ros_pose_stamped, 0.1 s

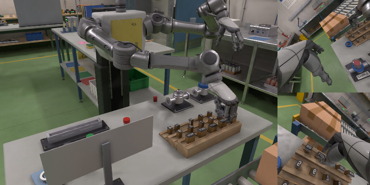R 853 -3 89, -1 0 -100, 100 -5 -1, 13, tips 15 30 134, 17 70 135, 7 47 81, -11 43 71. L 598 312 272, 0 0 -100, -100 0 0, 104, tips 9 10 133, 25 -112 135, 7 -113 135, -11 -113 131. Base. Camera 1262 -680 548, -75 50 -44, 56 83 -1
right_pose: {position: {x: 0.8527, y: -0.0032, z: 0.0886}, orientation: {x: -0.726, y: -0.687, z: 0.003, w: 0.003}}
right_gripper: {position: 0.0127}
right_thumb: {thumb_x: 0.0152, thumb_y: 0.0299, thumb_z: 0.1340}
right_index: {index_x: 0.0165, index_y: 0.0704, index_z: 0.1353}
right_middle: {middle_x: 0.0069, middle_y: 0.0471, middle_z: 0.0807}
right_ring: {ring_x: -0.0108, ring_y: 0.0433, ring_z: 0.0711}
left_pose: {position: {x: 0.5985, y: 0.3123, z: 0.2723}, orientation: {x: 0.707, y: -0.707, z: 0.000, w: 0.001}}
left_gripper: {position: 0.1037}
left_thumb: {thumb_x: 0.0088, thumb_y: 0.0099, thumb_z: 0.1331}
left_index: {index_x: 0.0249, index_y: -0.1125, index_z: 0.1348}
left_middle: {middle_x: 0.0065, middle_y: -0.1126, middle_z: 0.1353}
left_ring: {ring_x: -0.0113, ring_y: -0.1132, ring_z: 0.1313}
base: {forward: 0.0000, left: 0.0000, turn_left: 0.000}

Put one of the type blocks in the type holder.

right_pose: {position: {x: 0.8525, y: -0.0029, z: 0.0794}, orientation: {x: -0.723, y: -0.691, z: -0.001, w: 0.003}}
right_thumb: {thumb_x: 0.0153, thumb_y: 0.0307, thumb_z: 0.1337}
right_index: {index_x: 0.0162, index_y: 0.0712, index_z: 0.1352}
right_middle: {middle_x: 0.0063, middle_y: 0.0470, middle_z: 0.0805}
right_ring: {ring_x: -0.0100, ring_y: 0.0433, ring_z: 0.0712}
left_pose: {position: {x: 0.5982, y: 0.3124, z: 0.2722}, orientation: {x: 0.707, y: -0.707, z: 0.000, w: 0.001}}
base: {forward: 0.0000, left: 0.0001, turn_left: 0.000}
